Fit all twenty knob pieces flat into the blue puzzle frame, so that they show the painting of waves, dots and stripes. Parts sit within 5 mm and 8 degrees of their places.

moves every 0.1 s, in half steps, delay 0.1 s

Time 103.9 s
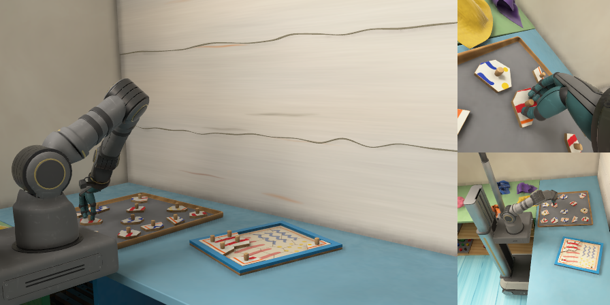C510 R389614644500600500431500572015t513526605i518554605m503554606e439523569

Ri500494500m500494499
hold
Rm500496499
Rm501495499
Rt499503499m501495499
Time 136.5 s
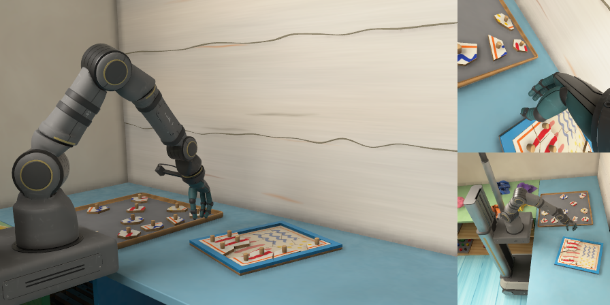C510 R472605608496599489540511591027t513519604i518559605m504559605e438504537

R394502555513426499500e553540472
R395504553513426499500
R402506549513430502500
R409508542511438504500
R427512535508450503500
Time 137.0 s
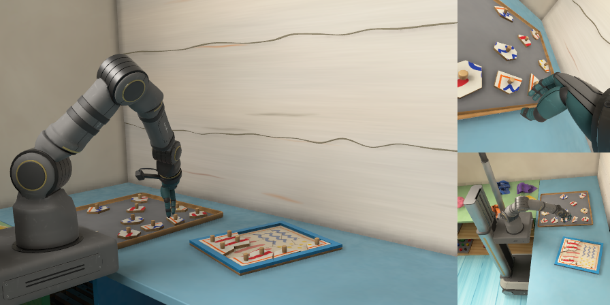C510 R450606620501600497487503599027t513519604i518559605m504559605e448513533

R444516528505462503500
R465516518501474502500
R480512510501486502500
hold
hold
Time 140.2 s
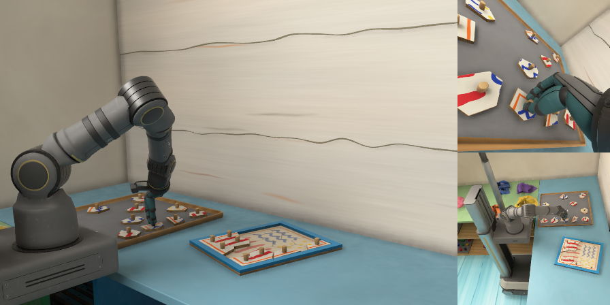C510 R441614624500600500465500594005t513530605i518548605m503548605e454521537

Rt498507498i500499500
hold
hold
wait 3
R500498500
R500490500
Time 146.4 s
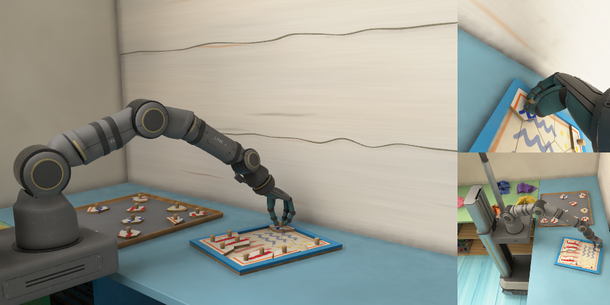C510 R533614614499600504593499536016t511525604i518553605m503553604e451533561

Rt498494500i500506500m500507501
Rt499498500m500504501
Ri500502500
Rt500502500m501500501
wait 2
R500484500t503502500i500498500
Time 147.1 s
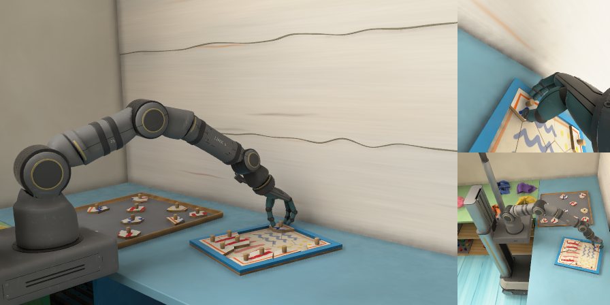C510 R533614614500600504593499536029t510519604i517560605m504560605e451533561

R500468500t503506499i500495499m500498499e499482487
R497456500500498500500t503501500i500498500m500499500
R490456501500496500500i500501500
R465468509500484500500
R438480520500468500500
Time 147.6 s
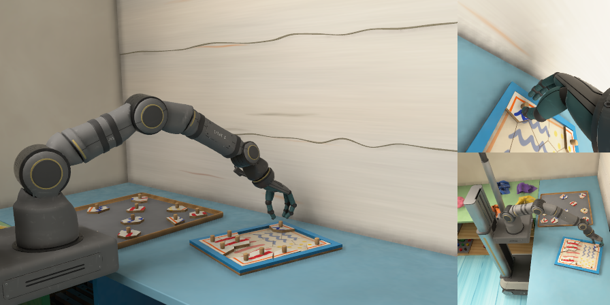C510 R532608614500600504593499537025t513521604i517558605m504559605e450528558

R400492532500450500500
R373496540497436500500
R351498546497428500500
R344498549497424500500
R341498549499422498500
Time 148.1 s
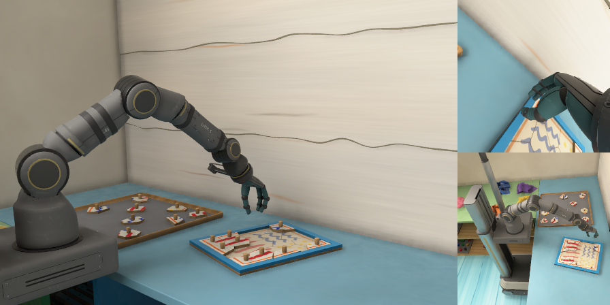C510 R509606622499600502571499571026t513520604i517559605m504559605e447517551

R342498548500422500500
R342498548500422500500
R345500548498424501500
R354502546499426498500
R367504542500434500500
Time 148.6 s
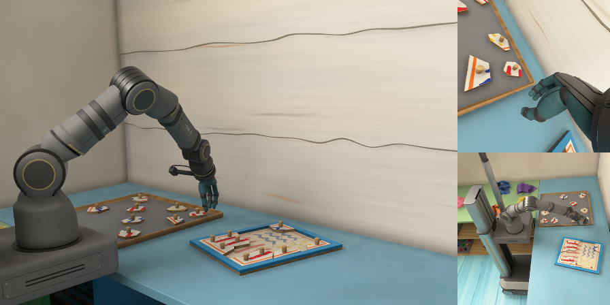C510 R476606633500600500522500598026t513520604i517559605m504559605e449517546

R391510534500446500500
R417514527500460500500
R448514516500474500500
R470510508501484502500
R489506502
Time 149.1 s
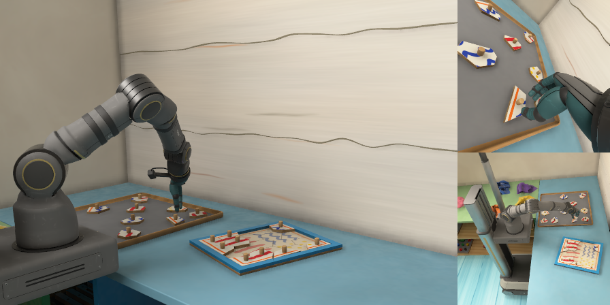C510 R456608640501600500489500599026t513520604i517559605m504559605e451521548

hold
hold
hold
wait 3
R502508499
R502518499
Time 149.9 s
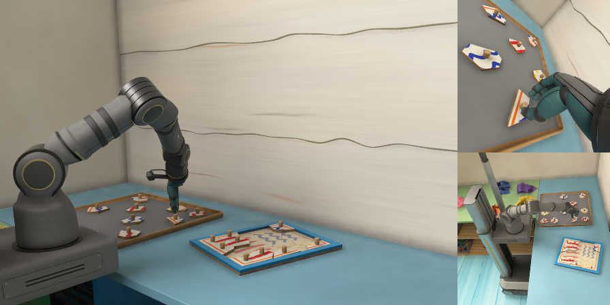C510 R455609640500600500487500599026t513520604i517559605m504559605e452522548

R502526499
R500524500
R500516500
R500508500
hold
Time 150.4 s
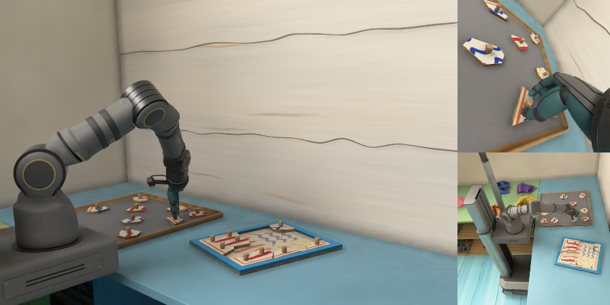C510 R455614640500600500487500599026t513520604i517559605m504559605e453524549

hold
hold
Rt500505501i500494500m500494500
Rt501510501i501493501m500493501
Rm500492501
Ri500493500m500493500
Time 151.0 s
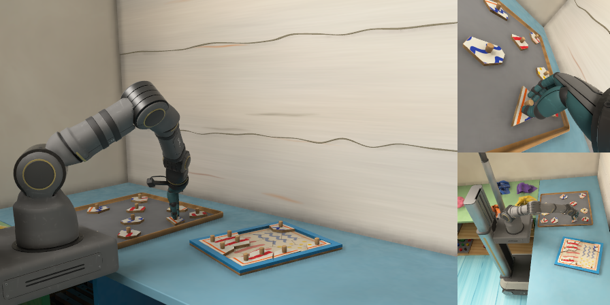C510 R455614640500600500487500599013t514527605i518553606m504553606e453524549

hold
hold
Rt499502499m500497498
Rt499503499m500496498
Rt499504498i500498499m499495497
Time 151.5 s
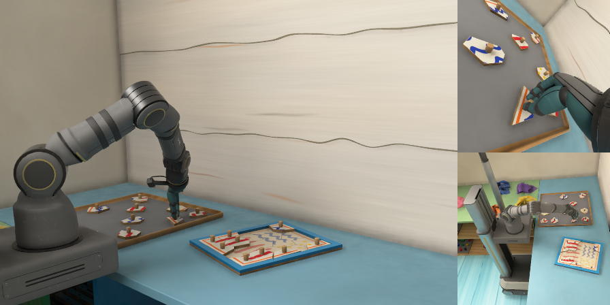C510 R455614640500600500487500599006t514529605i518549606m504549605e453524549

Rt499505498i500497499m499495498
Rt498506497i500497498m500495498
Rt498507498
hold
hold
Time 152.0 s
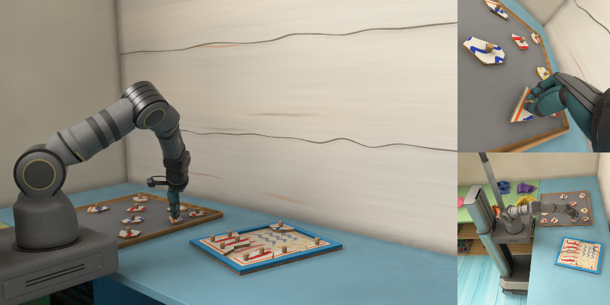C510 R455614640500600500487500599004t513531604i518547604m503548605e453524549

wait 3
R502498499
R502490499
R502480499
R500464500
R499454498
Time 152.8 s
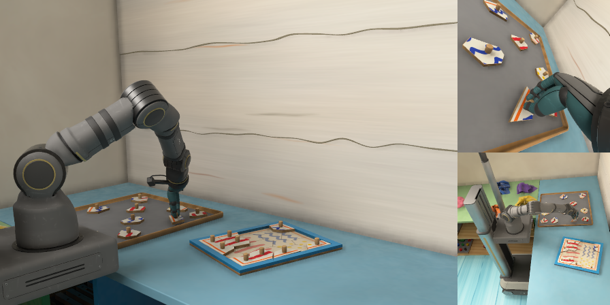C510 R456612640500600500487500599004t513531604i518547604m503548605e452523548

R499456498
R500464500
R502478499
hold
hold
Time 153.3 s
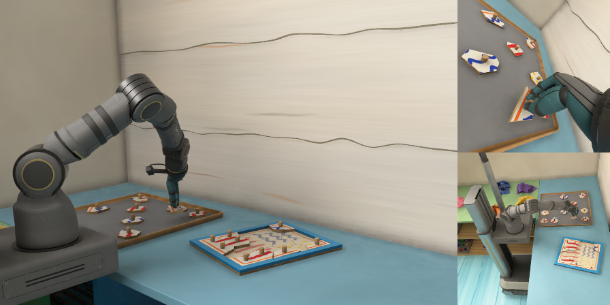C510 R455605640500600500487500599004t513531604i518547604m503548605e451520546

hold
R500500500
hold
R504500499500502500500
R512498495500506500500
R534498484500518500500
R564498470500536500500
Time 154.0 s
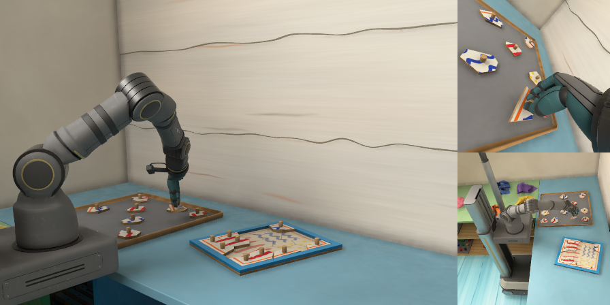C510 R457604639500600500490500600004t513531604i518547604m503548605e451519546

R596498455500554500500
R623498443500568500500
R637498435502578499500
R643498433502582499500
R646496433503582497500
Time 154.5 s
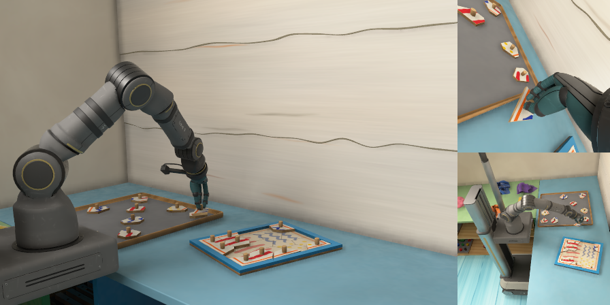C510 R479604628500600500532500595004t513531604i518547604m503548605e446513544

R646496433503582497500
R640498435505580496500
R630500439505574493500
R611504448505564490500
R589508459505550490500
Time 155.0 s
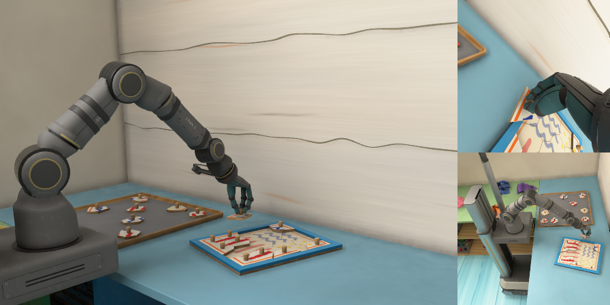C510 R510605613503600503581496558004t513531604i518547604m503548605e440512555

R563510471503536492500
R538510483502522493500
R519506491
hold
hold
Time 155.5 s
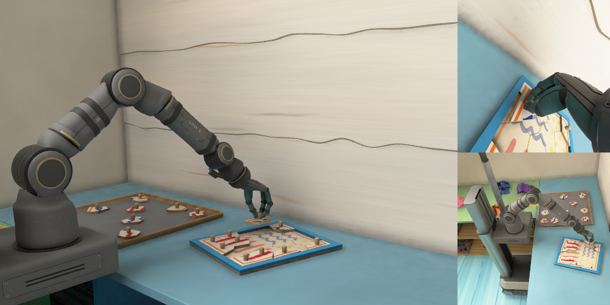C510 R519606609508600504590491543004t513531604i518547604m503548605e439515561

hold
R501512502497502503500
R501522502494504505500
R501528502
R500524500
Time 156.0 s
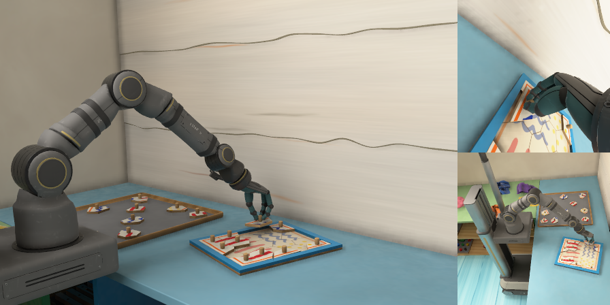C510 R519609609506600502590494542004t513531604i518547604m503548605e439517563

R500522500
R500516500
R503512503
R502508506
R502504506
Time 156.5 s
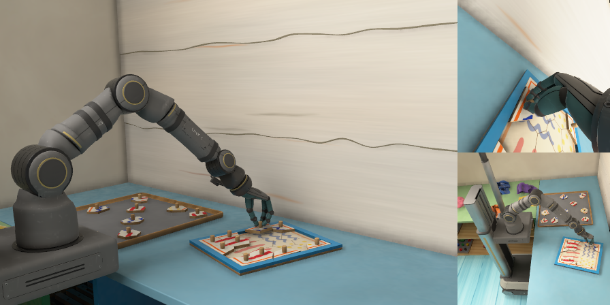C510 R519613609506600501591494542004t513531604i518547604m503548605e440519564

R501504504
R501504502
R501506502t498500500i500501501m501500500
Ri500499501m502501501
R500504500t497500500i499497500
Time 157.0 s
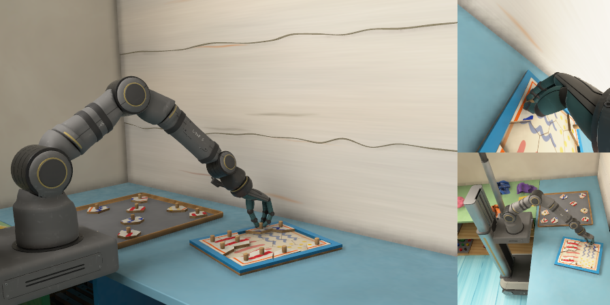C510 R519614610506600501591494542006t513530604i518548605m503549606e440520565

R500502500t497501501i499499501m502499500
Rt498502500i500501500m501496498
Rt499504500i501503500m500494497
hold
hold
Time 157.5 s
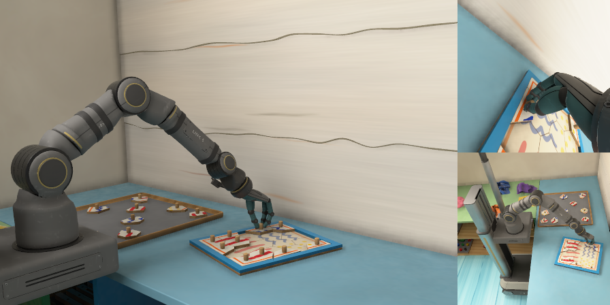C510 R519614610506600501591494542007t511529606i518548605m505549606e440520565

Rt498493499i500506500m501507500
Rt499491499i499507500m501507499
Rt500492499i499507500m501507499
Rt499488499i500507500m500508500
Rt499494499m499505500
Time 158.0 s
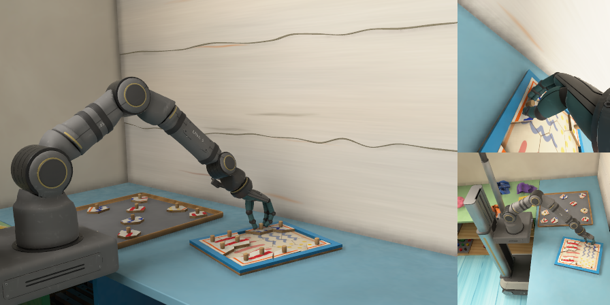C510 R519614610506600501591494542021t510522605i517556605m506556605e440520565

Rt499497499m498503500
Rt500501500
Rt500502500
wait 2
R500484500t503502500i500499500
R500470500t503506499i500496499m500498499
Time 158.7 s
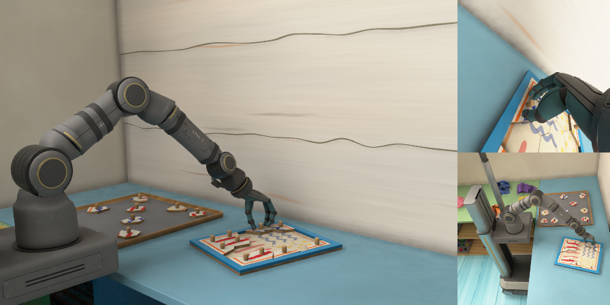C510 R519614610506600501591494542028t510519604i518559605m504560605e440520565

R498458501t503501500i500499500m499500500
R492456507498498501500t502505500i500497500m500498500
R474466522500492500500t501498501i500502501m500500501
R450480544500486500500
R421492567500480500500i500502500
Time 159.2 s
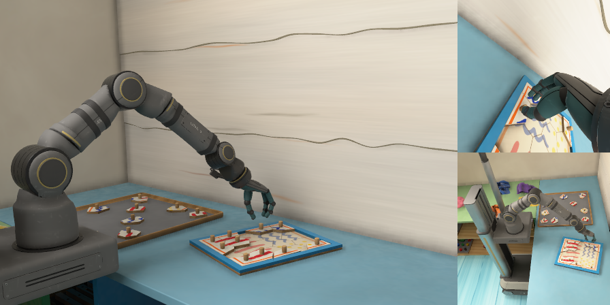C510 R517607612506600501589494544023t513522604i518558605m504559605e437515564

R398496587502474499500
R384498599503470500500
R380498603503468500500
R378498604503468500500
R378498604502468499500
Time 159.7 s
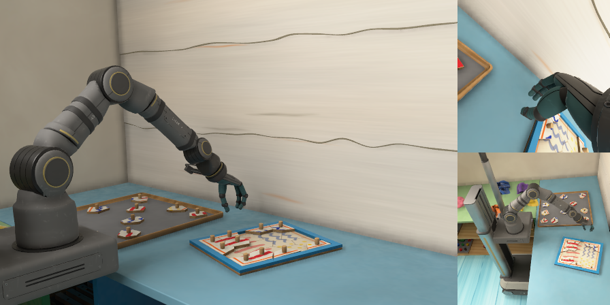C510 R495606632506600504579493561026t513520605i518559605m504559605e427513570

R377498605504468499500
R377498605504468499500
R377500605506468498500
R378500604506468498500
R378500604506468498500
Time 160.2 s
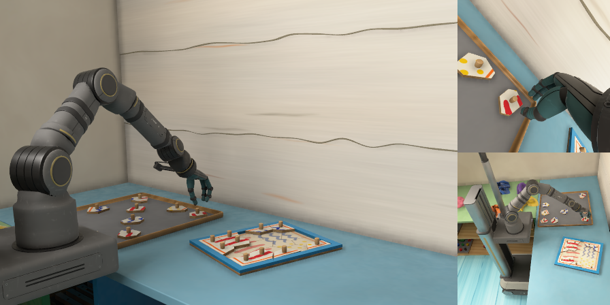C510 R472606653506600507564491576026t513520605i518559605m504559605e419515576

R378500604507468499500
R378500604509468498500
R378500604509468498500e477544531
R378500604509468498500e480550531
R381500601509470498500e487558533
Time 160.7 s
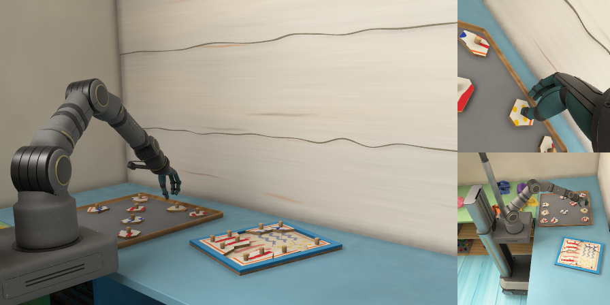C510 R444606679506599513542485589026t513520605i518559605m504559605e411524585

R389500595510472499500e489564533
R399500586508474501500e491572532
R419502571507478499500e493570525
R438504554506482500500e494564521
R462504533
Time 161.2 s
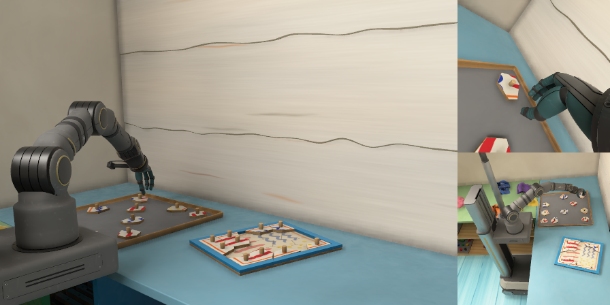C510 R423606697504598519525481595026t513520605i518559605m504559605e409536590

R480504517
hold
R497500503501498502500
hold
R502498499
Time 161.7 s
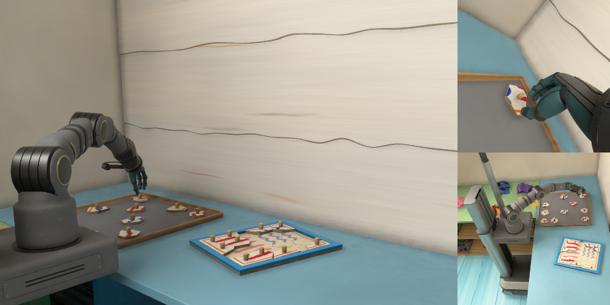C510 R418607702503598521521479596026t513520605i518559605m504559605e408542592

hold
hold
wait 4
R503498497
hold
hold
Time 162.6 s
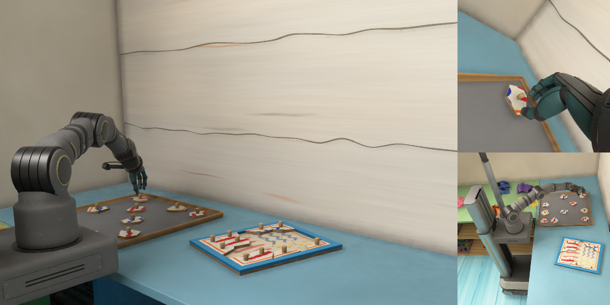C510 R418607702502598521520479596026t513520605i518559605m504559605e409542592

hold
hold
B502503500
B505511500
B508517500
B507515500
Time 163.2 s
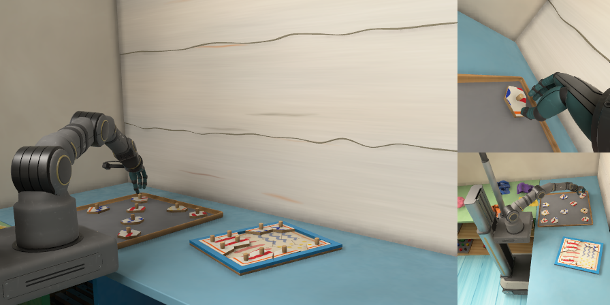C510 R417607704502598521520479596026t513520605i518559605m504559605e407541596

hold
hold
hold
hold
hold
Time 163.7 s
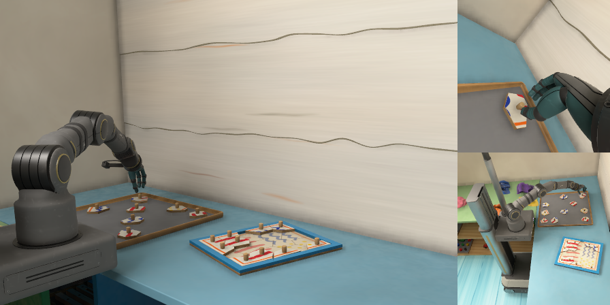C510 R416607707502598521520479596026t513520605i518559605m504559605e407541598

hold
hold
R498512501
R497526505502500499500
R497534508
R498532507
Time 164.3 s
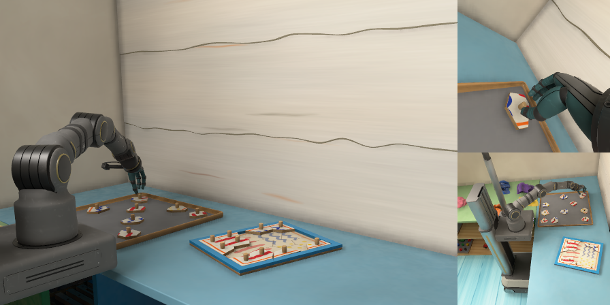C510 R416610708503598521520479596026t513520605i518559605m504559605e406545599

R501522504
hold
hold
hold
hold
